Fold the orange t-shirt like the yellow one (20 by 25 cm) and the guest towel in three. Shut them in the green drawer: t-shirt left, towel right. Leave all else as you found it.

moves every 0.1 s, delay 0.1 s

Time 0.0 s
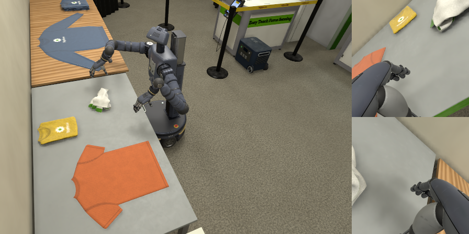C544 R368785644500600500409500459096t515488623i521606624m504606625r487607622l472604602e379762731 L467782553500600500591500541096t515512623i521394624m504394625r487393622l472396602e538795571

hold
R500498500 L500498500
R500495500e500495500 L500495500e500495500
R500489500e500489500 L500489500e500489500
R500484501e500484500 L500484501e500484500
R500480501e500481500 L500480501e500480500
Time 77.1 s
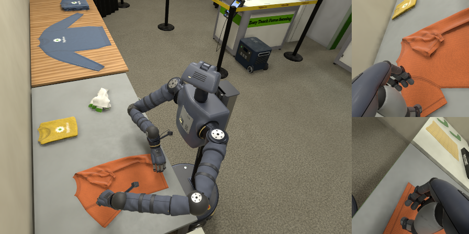C544 R505793439500600500541500409022t515528624i521565626m504566625r488566622l472568609e456768526 L448784375500600500579500439043t515480624i521424626m504421625r488422622l473420609e543723352

R505493483t500497500i500503500m500503500r500503500l501502500 L496502491i500501500r500502500l500502500
R506494483 L496503492
R505494484t500498500i500502500m500502500r500502500l500502500 L495503493i500501500m499500500
R504495486 L496503495t500500501m500501500
R503496488t500498500i500501500m500501500r500501500l500502500 L497502496t500499500
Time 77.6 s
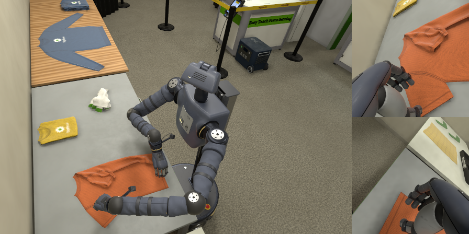C544 R507789430500600500541500409029t515525624i521569626m504569625r488570622l473571609e457766515 L445786370501600500579499439042t515482624i521425626m504424625r488424622l473422609e540724353

R503498490 L497502496t500499500
R502498492
R501499496 L499500499
hold
hold
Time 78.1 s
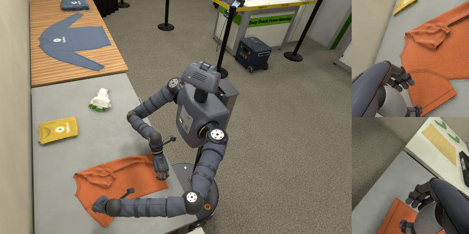C544 R509788425500600500541500409032t515523624i521570626m504570625r488571622l473573609e458766510 L444787369500600500579499439040t515481624i521425626m504425625r488425622l473422609e539725354

hold
R502503497 L500504501
R504506492i500501500m500501500r500501500 L500509502500499500500
R506511489 L499514503500498500500
R506514488499500500500 L499518503500498501500
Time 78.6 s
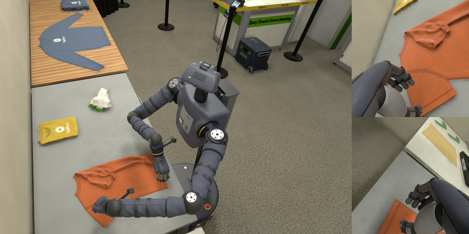C544 R510790423500600500541500409032t515523624i521570626m504571625r488571622l473573609e459766509 L444789369500600500580499440040t515481624i521426626m504425625r488425622l473422609e539726354

R504516491 L499519502
R502518496 L500519501501499500500e497507502
R501519499 L500520501
R500519500 L500520500
R500517500 L500517500
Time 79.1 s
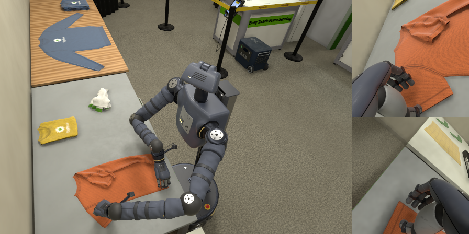C544 R511799420500600500541500409033t515523624i521571626m504571625r488571622l473573609e462770508 L444799370500600501581500442040t515481624i521426626m504425625r488425622l473422609e537730355

R500513500 L500511500
L500506501
hold
R500500500
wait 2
R500502500 L500501500
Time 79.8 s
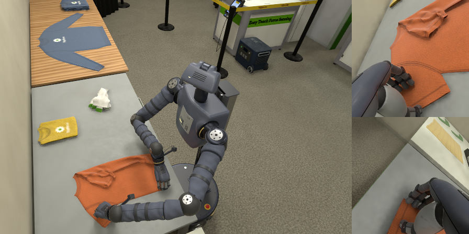C544 R511804419500600499541499409033t515523624i521571626m504571625r488571622l473573609e463772510 L443804370500600501581500442040t515481624i521426626m504425625r488425622l473422609e537733356

R500503501 L500502500
R500504501 L500502500
R500504500 L500501500
R500505500 L500502500
hold
